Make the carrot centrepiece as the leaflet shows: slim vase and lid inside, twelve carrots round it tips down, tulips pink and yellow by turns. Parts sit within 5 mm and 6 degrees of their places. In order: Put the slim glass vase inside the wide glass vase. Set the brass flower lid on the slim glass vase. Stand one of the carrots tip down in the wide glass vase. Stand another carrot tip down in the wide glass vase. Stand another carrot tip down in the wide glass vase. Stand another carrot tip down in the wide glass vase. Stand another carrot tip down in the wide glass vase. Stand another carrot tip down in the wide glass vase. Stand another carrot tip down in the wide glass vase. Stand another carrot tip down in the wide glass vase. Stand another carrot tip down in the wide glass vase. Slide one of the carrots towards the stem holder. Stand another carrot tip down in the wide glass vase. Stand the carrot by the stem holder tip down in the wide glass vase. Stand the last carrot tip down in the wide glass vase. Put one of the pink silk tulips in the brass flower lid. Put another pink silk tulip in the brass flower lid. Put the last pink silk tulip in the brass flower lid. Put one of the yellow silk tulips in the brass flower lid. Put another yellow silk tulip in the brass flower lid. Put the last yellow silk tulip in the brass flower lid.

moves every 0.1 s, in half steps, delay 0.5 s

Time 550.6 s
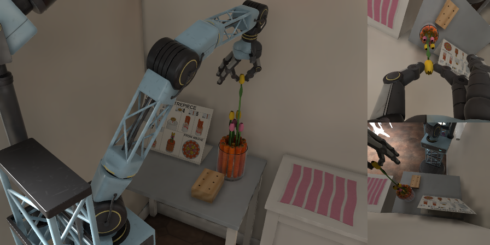C531 R564633566499598521400500497017t500479676i530598675m500519678r470595676e493580462

R501500494
R501500492500498502500
R501498492
hold
R500500500
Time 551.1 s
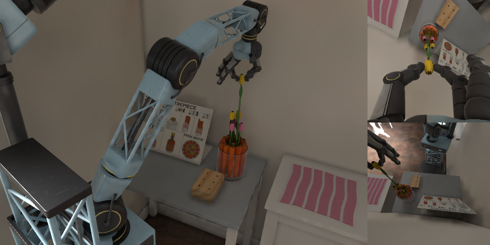C531 R563633566499598521400500497017t500479676i530598675m500519678r470595676e493580462

hold
hold
hold
R500512498498502502500
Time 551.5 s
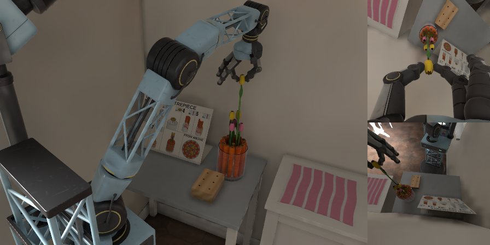C531 R564633565498598521400499496017t500479676i530598675m500519678r470595676e493580461

R500526498
R500536498498500502500
R500538498
R500536500
R500534500
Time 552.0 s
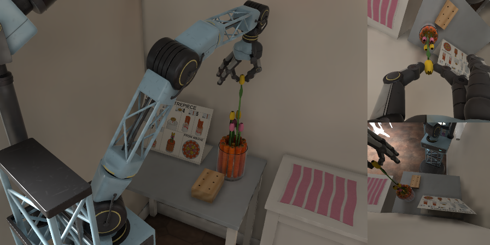C531 R564633565498598521400499496017t500479676i530598675m500519678r470595676e493580461

R500524498
R500518498
R500514500
R500512500
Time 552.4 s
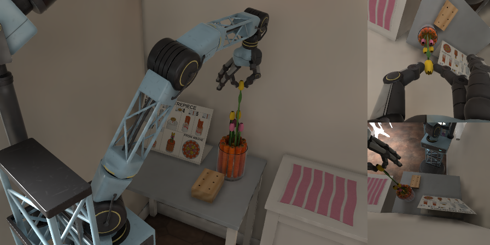C531 R564641565497598520400497497017t500479676i530598675m500519678r470595676e494580461

R500508500
R500506500
hold
hold
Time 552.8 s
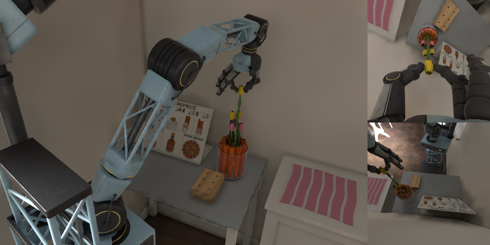C531 R564646565497598520400497497017t500479676i530598675m500519678r470595676e494580460

hold
R500522500
R500548500
R500572500
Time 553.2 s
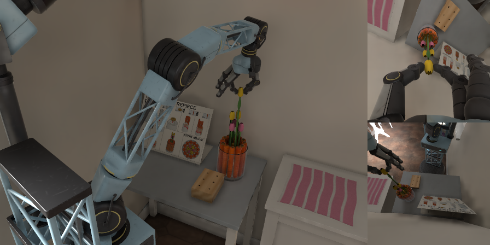C531 R564648565497598520400497497017t500479676i530598675m500519678r470595676e494580460

R500582500e499500506
R498588500
R498586500
R502580498
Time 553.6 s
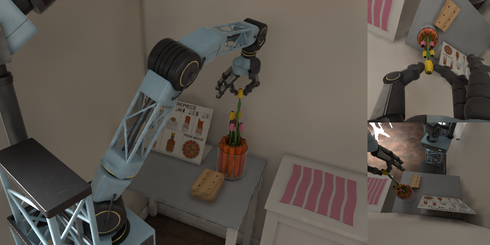C531 R564651565497598520400497497017t500479676i530598675m500519678r470595676e494580460

R502568500
R498548500
R498530500
R500512498
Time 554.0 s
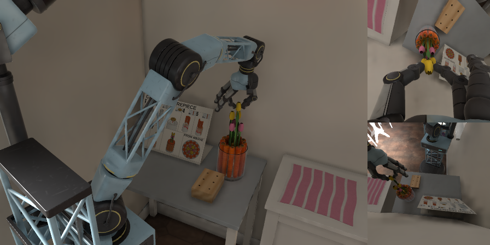C531 R563670565496598520400497497017t500479676i530598675m500519678r470595676e496581461

R500504500
hold
hold
Rt500504499m500493498
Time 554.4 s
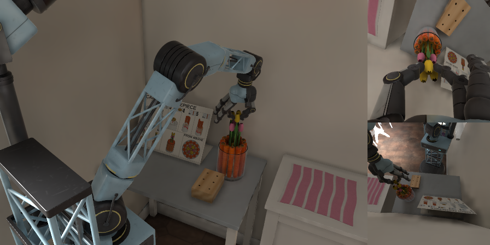C531 R563681565496598520400497497017t500479676i530598675m500519678r470595676e498583462

Rt500499500m500499500
Rm500501500
Rt500499500
Rt500499500m500501500
Rt500499500m500501500
Rt500495500i500502499m500505500r500502499
Rt500493500i500514492m500507500r500515492
Rt500495500i500516490m500505500r500517491
Ri500514491m500502500r500516490
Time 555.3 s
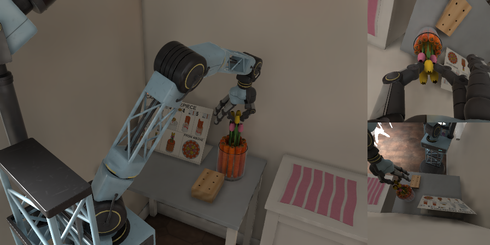C531 R563682565497598520400497497022t500477676i530598675m500521678r470595676e498583462

Ri500511492r500515489
Ri500511491r500513490
hold
Rr500505496
Ri500505496
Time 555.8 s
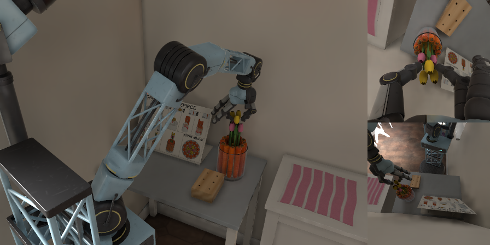C531 R563682565497598520400497497033t500471676i530613667m500527678r470611668e498583462

hold
hold
Ri500501499
R500498500
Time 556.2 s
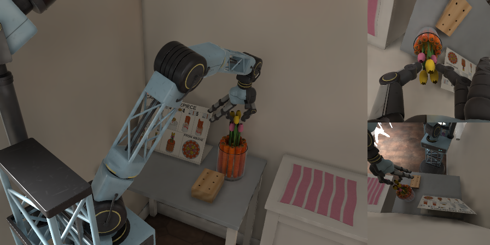C531 R563682565497598520400497497033t500471676i530621661m500527678r470624658e498583462

hold
R500486500
R500470500
R500448500
R500430502498500498500
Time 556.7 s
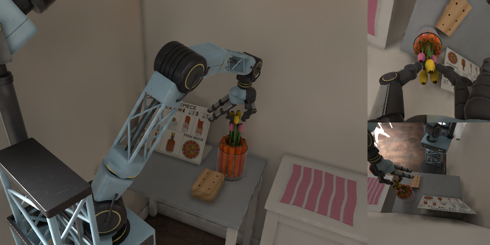C531 R563682565497598520400497497033t500471676i530625657m500527678r470625657e498583462

R500410510496500499500
R498394521491500497500
R496394525489500498500
R496402525489500498500
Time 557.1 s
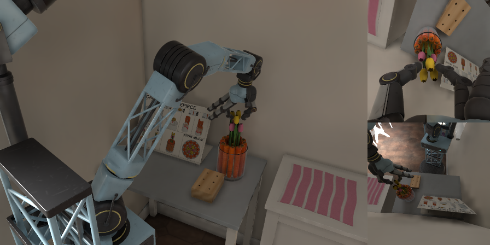C531 R563679565497598520400497497033t500471676i530625657m500527678r470625657e498582462

R500422520491500497500
R500448514493500497500
R499472508496500499500
hold
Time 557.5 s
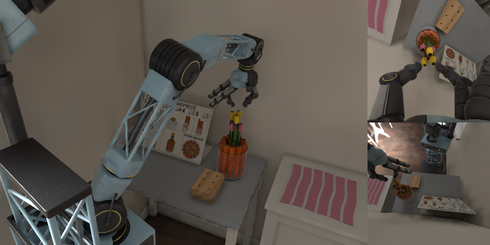C531 R563661567498598517400498497033t500471676i530625657m500527678r470625657e495581463

hold
hold
hold
hold
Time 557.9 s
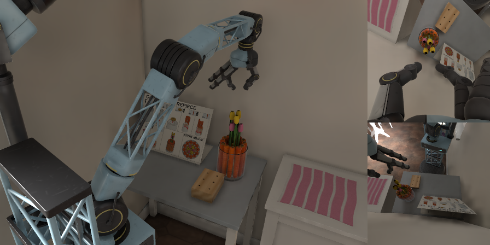C531 R563644571500599511400500496033t500471676i530625657m500527678r470625657e495584470

hold
hold
hold
hold
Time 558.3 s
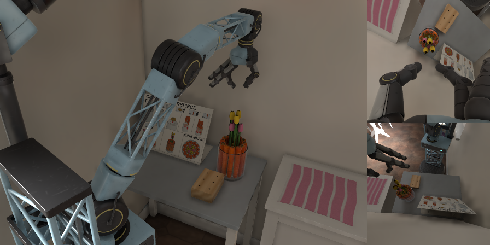C531 R563643571500599510400500497033t500471676i530625657m500527678r470625657e495584470

hold
hold
hold
hold
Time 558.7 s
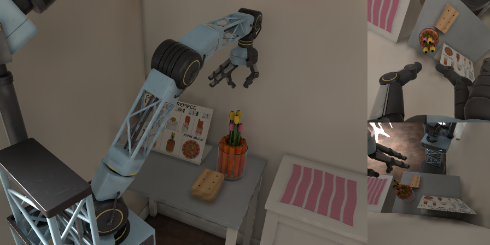C531 R563643571500599510400500497033t500471676i530625657m500527678r470625657e495584470

hold
hold
hold
hold
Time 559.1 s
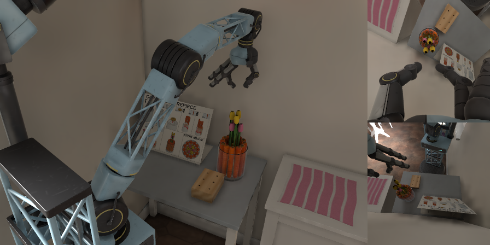C531 R563643571500599510400500497033t500471676i530625657m500527678r470625657e495584470

done
